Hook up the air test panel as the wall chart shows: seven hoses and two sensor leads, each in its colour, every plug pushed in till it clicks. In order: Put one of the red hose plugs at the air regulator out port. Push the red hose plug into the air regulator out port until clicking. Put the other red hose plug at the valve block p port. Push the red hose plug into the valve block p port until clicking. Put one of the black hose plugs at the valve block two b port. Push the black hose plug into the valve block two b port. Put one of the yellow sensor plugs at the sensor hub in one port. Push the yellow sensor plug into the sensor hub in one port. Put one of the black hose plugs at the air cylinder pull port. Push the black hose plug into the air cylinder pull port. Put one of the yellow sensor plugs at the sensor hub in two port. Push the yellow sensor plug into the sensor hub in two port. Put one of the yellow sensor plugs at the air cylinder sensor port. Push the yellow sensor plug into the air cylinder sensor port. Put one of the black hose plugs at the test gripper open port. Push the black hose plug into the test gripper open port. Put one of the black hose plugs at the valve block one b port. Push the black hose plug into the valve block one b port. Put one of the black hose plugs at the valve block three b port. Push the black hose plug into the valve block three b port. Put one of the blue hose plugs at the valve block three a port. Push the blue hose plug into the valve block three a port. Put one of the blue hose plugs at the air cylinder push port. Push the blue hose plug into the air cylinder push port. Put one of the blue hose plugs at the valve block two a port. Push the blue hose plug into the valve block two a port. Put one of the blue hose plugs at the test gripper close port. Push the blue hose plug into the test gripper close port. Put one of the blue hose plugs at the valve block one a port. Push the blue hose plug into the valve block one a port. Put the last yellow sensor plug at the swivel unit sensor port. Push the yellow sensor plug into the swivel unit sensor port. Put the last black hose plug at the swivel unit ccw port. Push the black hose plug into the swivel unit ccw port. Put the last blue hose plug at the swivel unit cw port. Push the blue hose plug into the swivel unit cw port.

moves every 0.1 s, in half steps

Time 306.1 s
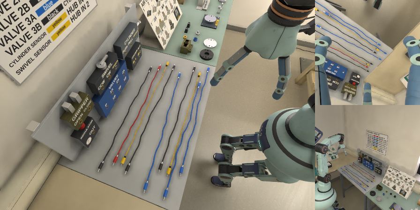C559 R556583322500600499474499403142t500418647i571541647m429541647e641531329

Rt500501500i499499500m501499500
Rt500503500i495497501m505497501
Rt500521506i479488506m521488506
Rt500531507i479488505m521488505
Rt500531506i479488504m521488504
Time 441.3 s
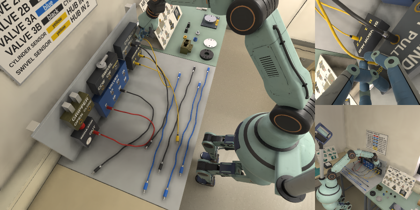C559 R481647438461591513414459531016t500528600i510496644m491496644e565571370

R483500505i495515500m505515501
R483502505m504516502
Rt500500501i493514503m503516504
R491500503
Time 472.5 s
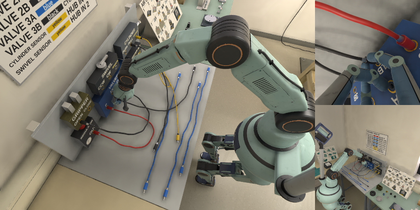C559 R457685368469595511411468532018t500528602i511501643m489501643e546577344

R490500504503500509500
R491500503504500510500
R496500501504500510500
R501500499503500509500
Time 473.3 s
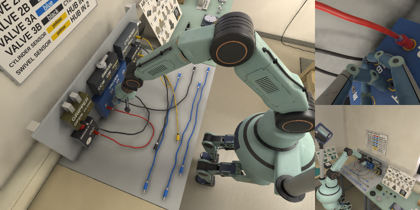C559 R456685368461591514414458530018t500528601i511501643m489501643e548575344

hold
Rt500500499i506504498m494504498
Ri508505499m492505499
Ri509505498m491505498
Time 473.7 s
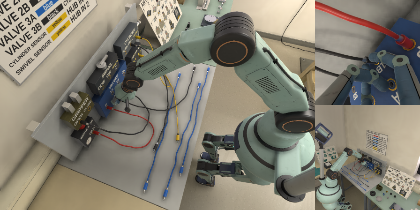C559 R456685368461591514414458530025t500528601i516504642m485505641e548575344

Ri510506501m490506501
Ri502504503m497504503
Rt500500501i497502503m503502503
Rt500500502i495501503m505500503
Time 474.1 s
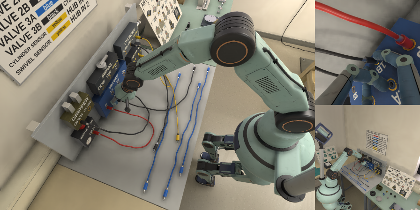C559 R456685368461591514414458530031t500528601i519509644m481510644e548575344

Ri496500503m503500503
hold
Ri499500501m501500501
hold
hold
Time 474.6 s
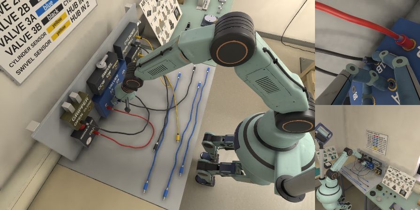C559 R456685368461591514414458530029t500528602i517509647m483509647e548575344

R510504496
R519506494
R519504494
R513502496
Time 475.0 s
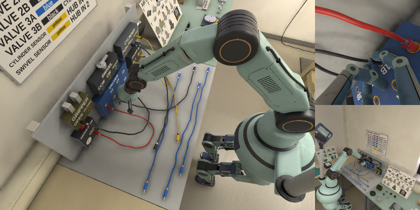C559 R460685367461591514414458530028t500528603i517509647m483509647e549573343

hold
hold
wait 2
Ri492496500m508496500
Ri489494499m510494499
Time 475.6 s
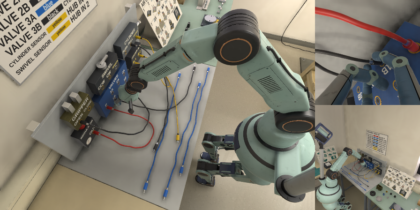C559 R460685367461591514414458530026t500528603i516509647m485509647e550573343

Rm510494499
Ri488494496m509495498
Ri485494494m513494495
Ri483495492m516494492
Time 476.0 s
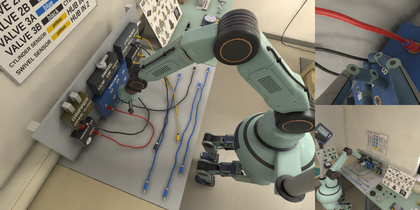C559 R460685367461591514414458530017t500528603i510503648m490504648e550573343

Ri480495489m519494490
Rt500500499i479497488m521495488
Ri478498488m521496488
R501502499
hold
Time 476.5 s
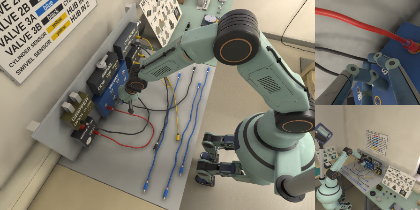C559 R460685367461591514414458530015t500528602i509503648m491503648e550573343

hold
R496500501
R491500503
R486500505
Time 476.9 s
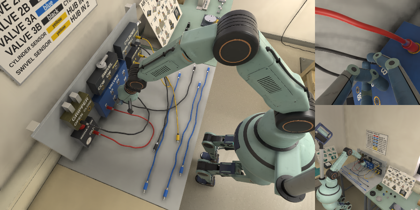C559 R459686367461591514414458530015t500528602i509502647m491502647e549573343

R480500508
R477500508
R476500509i494509499m507508499
R476500509i493514499m509513499
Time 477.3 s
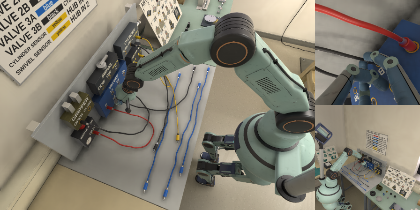C559 R457686368462591514414459531017t500528601i509494644m491495645e548575344

R476498509t500500501i494515499m508513499
Ri494515500
R481502506i493514501m508514500
Ri492513502m507514501
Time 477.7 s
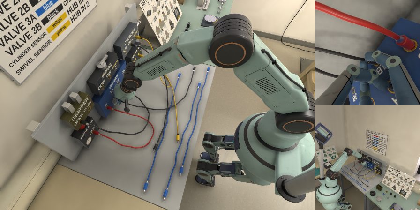C559 R456685368462591514414459531016t500528603i510496644m491497644e547576344

R484500507
R490500504
R500502500
R510502496
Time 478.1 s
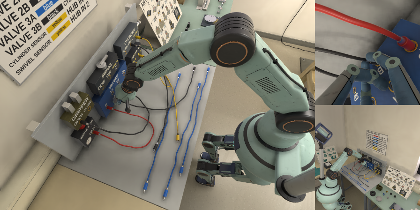C559 R457685367461591514414459531016t500528602i510501646m491502646e548575344

R517502495
R511500498
Ri492495496m507494497
Ri489491493m510488494
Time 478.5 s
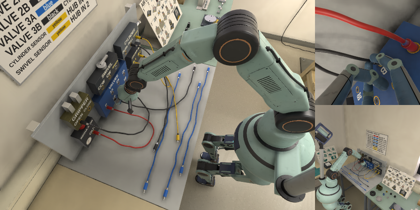C559 R459685367461591514414458530019t500528602i510507648m491507648e549573343

R500500500
Ri503503498m497500498
Ri507507499m492506499
Rt500500499i507508499m493507499
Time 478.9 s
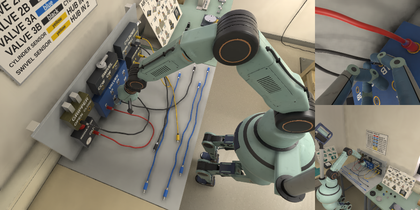C559 R459685367461591514414458530023t500528603i514509646m487507646e549573343

Rt500500498i508507501m491508501
Ri504502501m495503501
Ri501499501m498500501
Rt500500501i499498500
hold
Rt500500502
Rt500500501
